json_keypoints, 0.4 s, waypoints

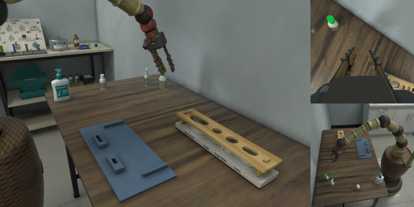R 833 73 167, 41 -13 -90, 43 -84 32, 42. Base. Camera 201 -801 465, 49 76 -41, 84 -53 2
{"arm": {"points": [783.4, 88.4, 274.9, 819.4, 98.6, 156.8, 846.2, 46.6, 176.6]}, "base": [0.0, 0.0, 0.000]}

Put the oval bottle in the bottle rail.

{"arm": {"points": [823.3, 208.5, 251.1, 871.4, 246.7, 143.5, 882.9, 186.1, 144.8]}}
